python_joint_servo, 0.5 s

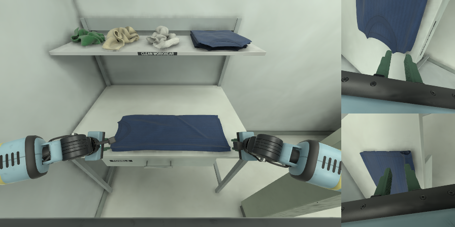R joints 63 65 -72 121 -148 64 -25, 473 -314 893, 58 -2 -81, -82 0 -58, 28. L joints 80 66 -92 121 32 -59 -16, 475 309 894, 58 0 -81, -81 -1 -58, 28. Torso joints 485. Base. Head 0 43. Camera 138 0 1413, 73 0 -68, 0 -100 0
right.servo_j([1.092, 1.141, -1.250, 2.120, -2.583, 1.117, -0.430])
right.gripper.move(0.028)
left.servo_j([1.396, 1.152, -1.605, 2.117, 0.562, -1.037, -0.285])
left.gripper.move(0.028)
torso.move(0.485)
base.move(0.000, 0.000, 0.000)
head.move(-0.001, 0.750)

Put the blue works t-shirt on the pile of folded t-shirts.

right.servo_j([1.098, 1.131, -1.252, 2.128, -2.585, 1.141, -0.406])
left.servo_j([1.408, 1.144, -1.607, 2.112, 0.589, -1.041, -0.319])
